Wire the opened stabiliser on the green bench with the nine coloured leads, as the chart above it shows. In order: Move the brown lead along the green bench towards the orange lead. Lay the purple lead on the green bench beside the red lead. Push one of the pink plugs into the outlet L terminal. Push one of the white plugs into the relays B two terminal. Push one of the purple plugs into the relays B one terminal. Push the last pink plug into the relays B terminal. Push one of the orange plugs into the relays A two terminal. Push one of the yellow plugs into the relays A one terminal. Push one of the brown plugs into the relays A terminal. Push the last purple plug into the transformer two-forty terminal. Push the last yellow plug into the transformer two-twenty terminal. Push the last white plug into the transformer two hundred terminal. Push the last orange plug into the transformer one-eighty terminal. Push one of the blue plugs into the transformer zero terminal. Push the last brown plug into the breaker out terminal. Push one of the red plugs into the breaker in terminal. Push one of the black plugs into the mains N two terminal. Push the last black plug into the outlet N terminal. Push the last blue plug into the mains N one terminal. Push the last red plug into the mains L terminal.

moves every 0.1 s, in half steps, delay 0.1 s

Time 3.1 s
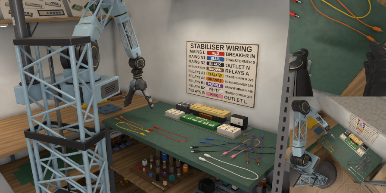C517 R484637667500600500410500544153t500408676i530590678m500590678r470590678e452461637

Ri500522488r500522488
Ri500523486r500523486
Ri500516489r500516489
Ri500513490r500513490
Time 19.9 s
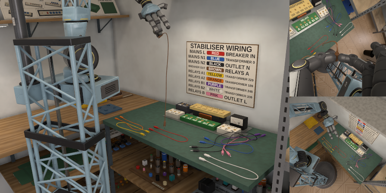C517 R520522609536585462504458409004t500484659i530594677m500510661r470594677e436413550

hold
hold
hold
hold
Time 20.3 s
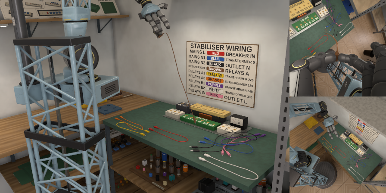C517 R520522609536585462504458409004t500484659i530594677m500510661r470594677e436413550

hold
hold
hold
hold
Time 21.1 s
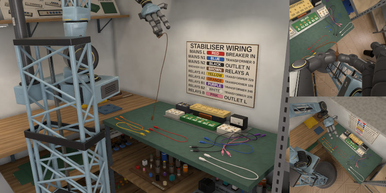C517 R520522609536585462504458409004t500484659i530594677m500510661r470594677e436413550

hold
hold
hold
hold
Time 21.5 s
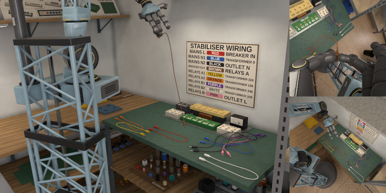C517 R520522609536585462504458409004t500484659i530594677m500510661r470594677e436413550

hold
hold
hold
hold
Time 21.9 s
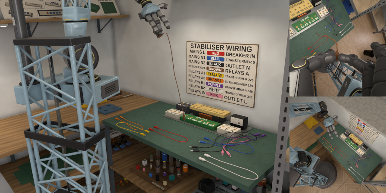C517 R520522609536585462504458409004t500484659i530594677m500510661r470594677e436413550

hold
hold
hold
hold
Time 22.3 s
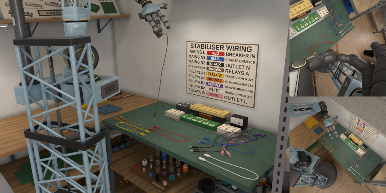C517 R520522609536585462504458409004t500484659i530594677m500510661r470594677e436413550

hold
R484508525
R467520553500498500500
R452530579502494499500t500509494i500501499m500486491r500501500
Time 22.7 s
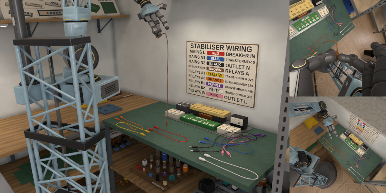C517 R517524614536585462504458409004t500484659i530594677m500510661r470594677e438413552

R447532591504488499500t500508495m500487492
R440534596508482501500
R440534596510478503500t500510494m500484490
R443536597510478503500t500511493m500482488
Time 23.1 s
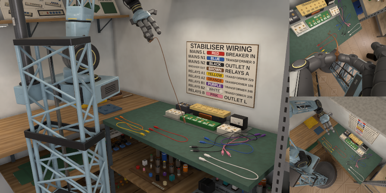C517 R507530631539586468512461409004t500484659i530594676m500510661r470595676e443414557

R447536596510478503500t500513492m500480486
R449536597511476501500t500514491m500477485
R448536600512476503500t500516490m500475483
R448538600511476504500t500516489m500474481
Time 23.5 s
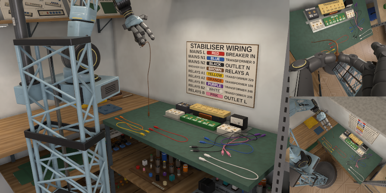C517 R495538651542588480528467410004t500484659i530595676m500510661r470595676e449417566

R453542599511476504500e543522553
R457542601508480504500e545528561
R460546599508484504500e543536573
R469558597
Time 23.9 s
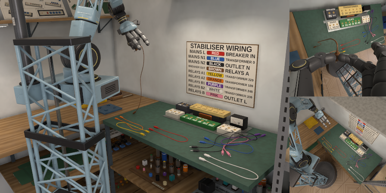C517 R485546672542590491542472413004t500484659i530595676m500510661r470595676e458422578

R481572587502498503500
R501588570497506510500
R514600555495510516500
R524608542493514520500
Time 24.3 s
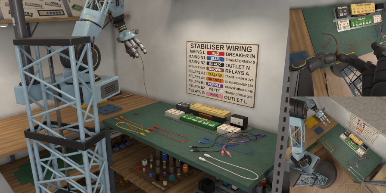C517 R481562689537592490542473413004t500484659i530595676m500510661r470595676e468433598

R526610533491518525500
R525612526491518525500
R526614521493518523500
R524616515494516522500
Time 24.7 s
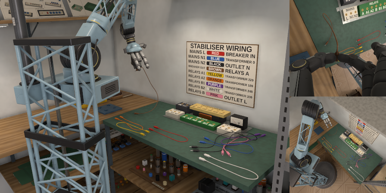C517 R485586696520596479536473411004t500484659i530595676m500510661r470595676e482451614

R521618511495516524500
R516620508495516524500
R514618502494516522500
R508618497494516522500e552598525
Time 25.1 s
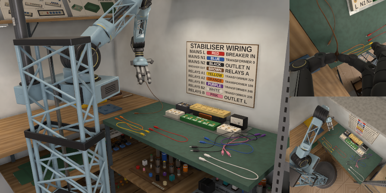C517 R489610698501596473529474408004t500484659i530595676m500510661r470595676e496472623

R501618494495516524500e550600519
R494618489497516522500
R488616484497514520500
R477606480498510514500e546594497
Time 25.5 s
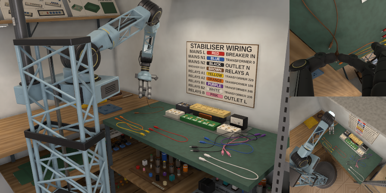C517 R488635696483594469523473406004t500484659i530595676m500510661r470595676e506494629

R469596479499506508500e538584496
R469582479501504504500t500515490i500499501m500476483r500499500e518558501
R467566480m500475482
R471546482t500516489m500474481
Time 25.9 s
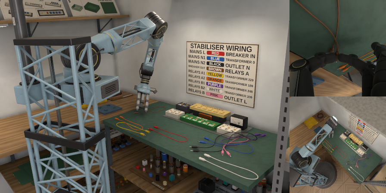C517 R482655692476592469520474406004t500484659i530594676m500510661r470594677e513511629

R477532487r500501500
R490516493i500501500
R494512495
hold
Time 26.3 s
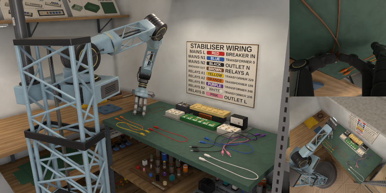C517 R479659690476592470520475405003t500485656i530594677m500512663r470595676e512514630

Rt500513493m500472478
hold
hold
R501492492
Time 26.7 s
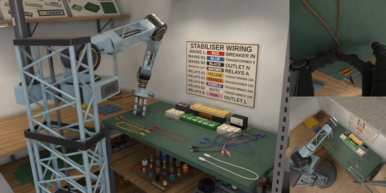C517 R479660690476592470520475405003t500486655i530595677m500512663r470595677e512514630

R508480484
R521478471t500512495i500499500m500473479r500499500
R535488460t500509497i500498501m500478483r500497501
R540506457t500505499i500497501m500483488r500496501
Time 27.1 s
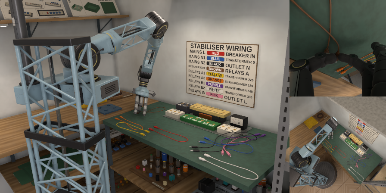C517 R481656686476592470520474406003t500485657i530594677m500511663r470594677e514511628

R535518463m500484488r500499500
R520522477t500507496i500500499m500486490r500501500
R507516492t500509495
hold
